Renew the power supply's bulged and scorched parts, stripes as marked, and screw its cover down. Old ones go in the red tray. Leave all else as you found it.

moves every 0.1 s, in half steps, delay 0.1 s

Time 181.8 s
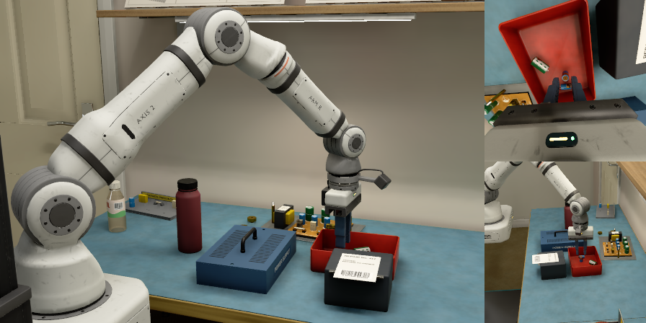C515 R554626555500600500454500411024e489512518

R446490550
R430498565
R418500575500502500500
R414500580
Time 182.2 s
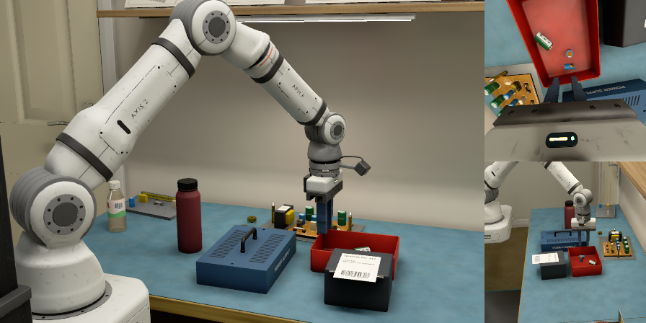C515 R543623565500600499454500411024e482508522

R410500582501502502500
R410500584
R412500583
R412500581502502499500
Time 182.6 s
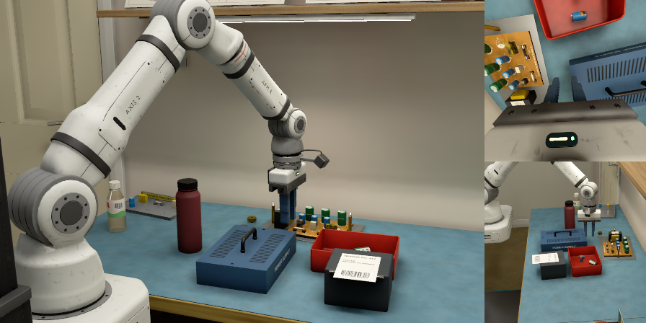C515 R523623583500600499452500412024e472506531

R410500582
R410500582501502502500
R409500580
R406500576
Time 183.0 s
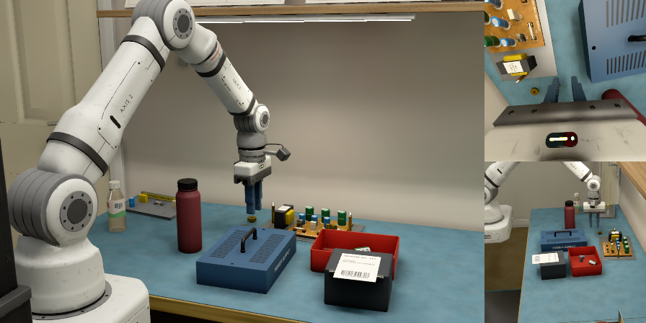C515 R504623601501600500451500413024e463507540

R406498575
R403500573502502499500
R402500569
R399500566501502502500
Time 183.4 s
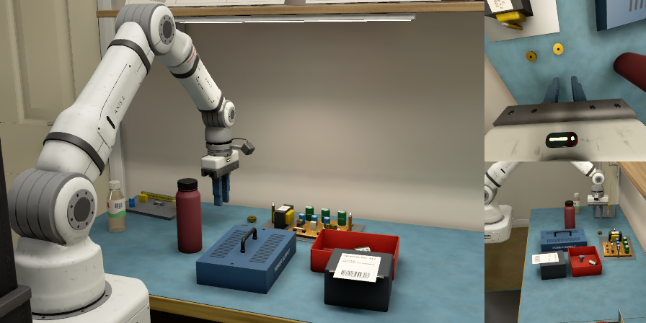C515 R483623618501600500450500413024e453510548

R399498566
R399500566501502502500
R399500566
R398500564
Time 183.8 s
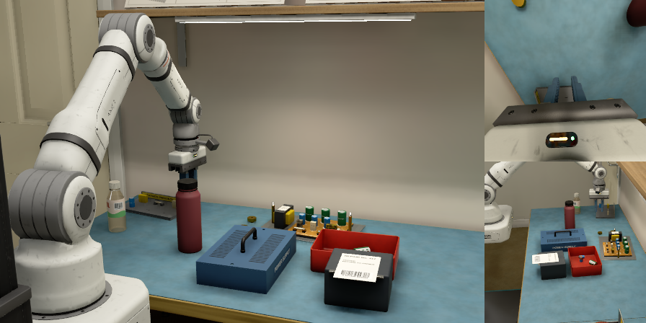C515 R461623633500600500449500414024e442515556

R398500564500502500500
R398500564
R402500563
R407500559502502501500
